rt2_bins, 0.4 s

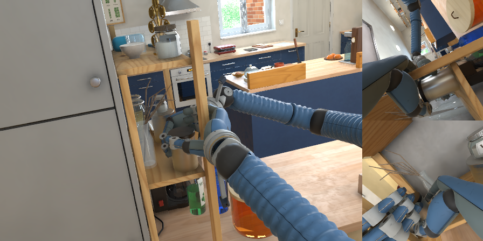R 599 -591 56, 30 88 -38, 95 -32 -1, 46, tips 27 24 198, 26 120 199, 11 71 101, -19 69 90. L 596 -574 122, 58 -81 -7, 80 59 -9, 77, tips 26 -22 198, 37 -130 200, 7 -121 200, -22 -120 194. Camera 761 302 480, -17 -92 -34, -96 23 -13

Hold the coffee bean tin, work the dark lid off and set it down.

0 128 128 128 128 128 128 204 128 128 128 128 128 128 128 128 128 128 128 128 128 128 128 128 128 128 166 129 109 125 127 139 127 128 135 126 128 130 128
